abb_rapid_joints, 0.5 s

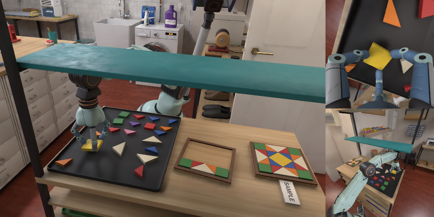R joints 82 43 46 14 89 -117, 139 -622 36, 0 0 -100, 82 57 1, 55, tips 0 -34 140, 32 16 138, -32 16 138. Torso joints 50. Base. Camera 776 -973 547, -59 66 -47, 73 69 4
MoveAbsJ [81.6,43.2,46.3,13.9,88.7,-116.8], vmax, fine, tool0;
g_MoveTo 55.0;
Set_thumb [0.0,-34.0,140.0];
Set_index [32.2,16.2,137.9];
Set_middle [-32.5,16.5,138.3];
Set_torso [50.5];
Set_base [0.0,0.0,0.0];

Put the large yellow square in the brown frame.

MoveAbsJ [73.1,32.3,62.1,12.9,80.9,-117.8], vmax, fine, tool0;
g_MoveTo 40.0;
Set_thumb [0.0,-30.2,139.2];
Set_index [22.1,13.1,134.7];
Set_middle [-21.7,13.2,135.2];
Set_base [0.0,0.2,0.0];
